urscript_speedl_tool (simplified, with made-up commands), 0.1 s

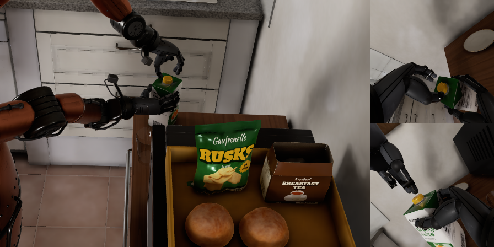R 33 996 1199, 51 6 86, 86 -4 -50, 59, tips 16 3 105, 17 75 105, 3 75 105, -10 75 102. L 38 934 1205, 7 100 2, -88 7 -47, 36, tips 12 -15 104, 20 -64 105, 6 -64 105, -8 -34 55. Camera 2019, 6 68 73, 100 -9 0

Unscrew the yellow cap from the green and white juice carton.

right: speedl(in_tool([-0.003, -0.005, 0.000, 0.00, 0.00, 0.00]), a=5)
right: rq_move(115)
right: set_thumb([-0.003, -0.031, 0.010])
right: set_index([0.004, 0.019, 0.005])
right: set_middle([-0.001, 0.011, 0.001])
right: set_ring([0.000, 0.000, 0.000])
left: speedl(in_tool([0.000, 0.000, 0.000, 0.00, 0.00, 0.00]), a=5)
left: rq_move(142)
left: set_thumb([0.000, 0.000, 0.000])
left: set_index([0.000, 0.000, 0.000])
left: set_middle([0.000, 0.000, 0.000])
left: set_ring([0.000, 0.000, 0.000])
